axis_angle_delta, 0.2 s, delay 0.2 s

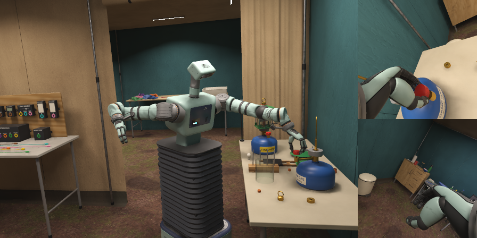R 189 -579 302, 35 5 -93, 75 -61 25, 29, tips 12 18 104, 17 60 105, 4 60 105. L 707 95 184, 0 -2 -100, -100 -7 0, 25, tips 13 -20 105, 17 -57 105, 3 -56 105. Base. Camera 1381 -1190 638, -77 61 -18, 63 77 -7

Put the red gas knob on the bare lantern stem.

right position: 0.0 0.0 0.0; gripper: 3.0; thumb: 0.0 0.0 0.0; index: 0.0 0.0 0.0; middle: 0.0 0.0 0.0
left position: 0.0 0.0 -0.2; rotation: -0.10 0.73 -0.68 0.4; gripper: 1.0; thumb: 0.0 -2.0 -0.5; index: 0.0 1.4 -0.4; middle: 0.1 0.5 -0.1
base: 0.0 0.0 0.0
